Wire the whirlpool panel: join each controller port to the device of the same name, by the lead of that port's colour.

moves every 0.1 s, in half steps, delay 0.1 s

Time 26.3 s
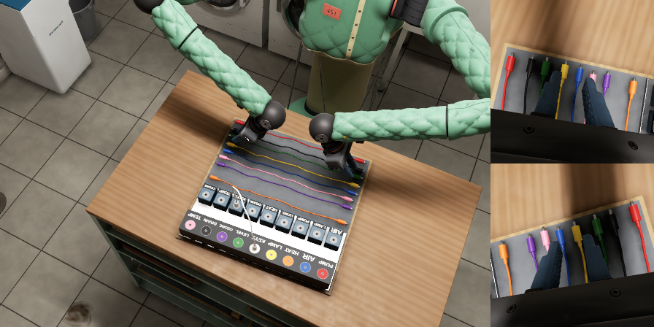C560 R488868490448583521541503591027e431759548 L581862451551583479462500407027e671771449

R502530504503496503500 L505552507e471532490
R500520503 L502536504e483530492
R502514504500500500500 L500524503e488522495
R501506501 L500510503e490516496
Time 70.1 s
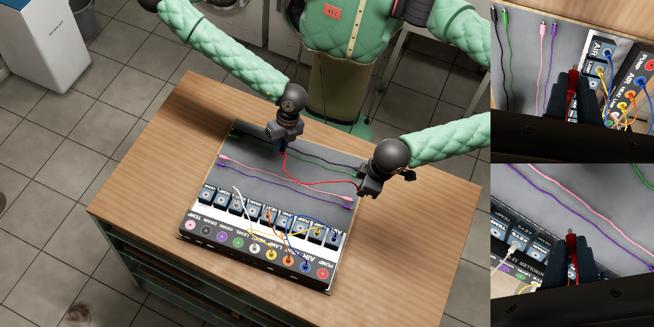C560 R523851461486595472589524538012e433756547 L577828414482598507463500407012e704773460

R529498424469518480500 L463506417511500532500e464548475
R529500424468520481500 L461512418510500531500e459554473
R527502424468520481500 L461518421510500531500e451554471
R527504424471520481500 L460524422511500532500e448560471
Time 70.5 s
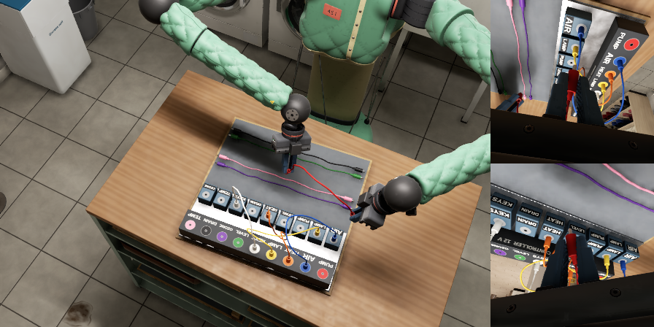C560 R529851445493589454596518520012e435761542 L570830396461591516463500407012e700781456

R524508421469520480500 L459534424511500532500e442570471
R525510420470518483500 L456540430511500529500e435572473
R522518417472516483500e513544468 L454556435511500526500e425576472
R521520416475514485500e528570452 L452564442508500524500e420574472
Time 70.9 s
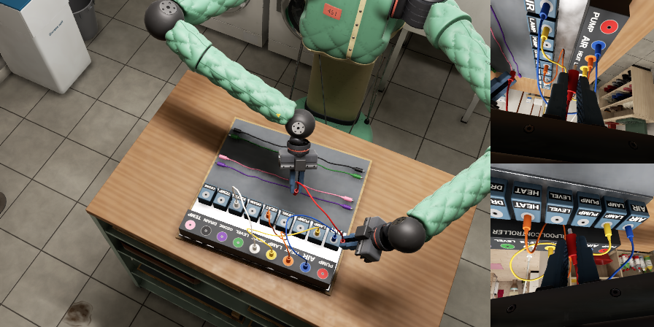C560 R535853427497578437600507504012e438770534 L561838379443578524462500407012e691793451

R518526424484512491500e531572452 L459570459505498515500e424570482
R513530439490508496500 L465568476502498510500e434560483
R507530457494502497500 L474562493e444550487
R503530473 L484552499e453542489
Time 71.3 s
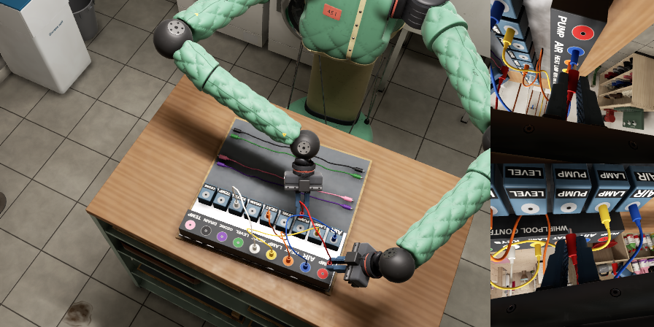C560 R538859411497571430600500496012e444780526 L553854371434571526463500407012e680805448

R501524487 L489536503500500500500e460530493
R500520497 L493526505e467522494
R497510500 L497510503
hold
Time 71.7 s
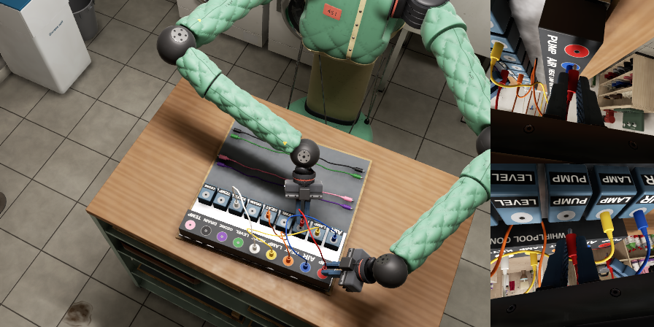C560 R538865408498571430600500496012e446785523 L551861371434571526463500407012e677810448

hold
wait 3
L499496504
R497496506
R497496506 L499496504
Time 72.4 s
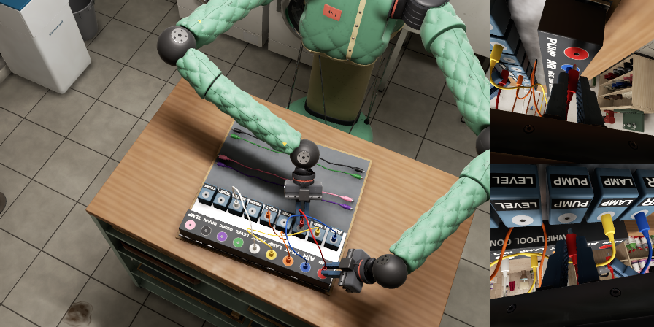C560 R538865408497571430600500496012e446786523 L551861371434571526463500407012e677810448

hold
hold
R499506501 L500504503
R499514501497502500500 L500512503
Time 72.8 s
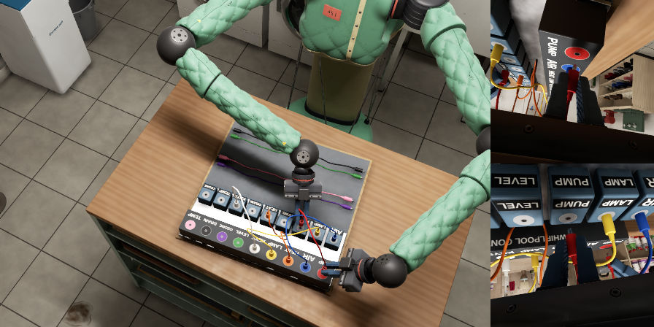C560 R538865409497571430600500496012e446786524 L552862371434571526463500407012e677810448

R499518501 L497518503
R500516503 L497518503
R500518503 L499518504
R500520503 L500518503
